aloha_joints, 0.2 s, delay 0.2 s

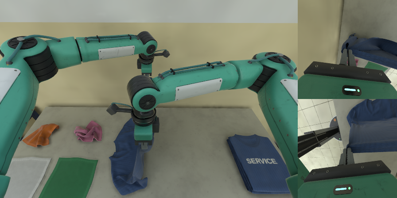R joints 91 17 -89 124 101 -87 17, 340 14 1303, -18 0 -98, 98 0 -18, 2. L joints 98 13 -101 74 88 -76 -28, 719 9 1302, 23 0 -97, -97 0 -23, 4. Torso joints 941. Base. Head 0 46. Camera 139 0 1733, 69 0 -72, 0 -100 0
[1.703, 0.218, -1.765, 1.286, 1.529, -1.330, -0.490, 0.04, 1.585, 0.291, -1.557, 2.160, 1.756, -1.525, 0.292, 0.02, 0.941, 0.000, 0.000, 0.000, -0.002, 0.799]

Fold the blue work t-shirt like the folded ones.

[1.724, 0.287, -1.783, 1.339, 1.539, -1.319, -0.509, 0.03, 1.602, 0.208, -1.561, 2.098, 1.771, -1.511, 0.311, 0.01, 0.938, 0.000, -0.030, 0.000, -0.002, 0.799]
